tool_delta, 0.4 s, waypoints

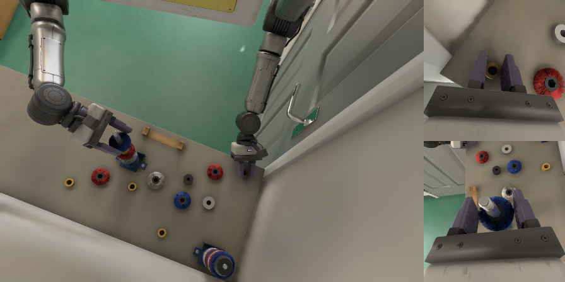R -154 635 228, 80 55 -25, -30 0 -95, 55. L 227 817 197, 6 54 -84, -100 0 -8, 25. Base. Camera 841, 13 93 35, 99 -13 0

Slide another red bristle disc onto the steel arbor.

R460500526500500500511 L500500500500500500497 B500500500
